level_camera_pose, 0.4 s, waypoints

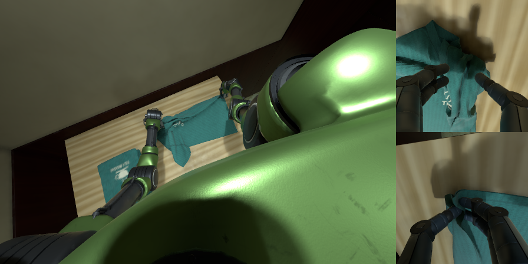R 205 933 692, -5 100 8, 46 9 -88, 0, tips 0 -8 144, 12 4 146, -12 5 146. L -278 887 418, 0 100 0, -40 0 92, 41, tips 0 30 145, 12 -28 147, -12 -28 146. Base. Camera 975, 0 93 36, 100 0 0
R551733423495600508546509412000t500500500i500500500m500500500 L431722354500600500460500592041t500500500i500500500m500500500 B500500500

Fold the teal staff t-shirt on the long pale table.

Rt500526484i500480488m500479488 L431726354500600500460500592032t500494499i500504500m500505499
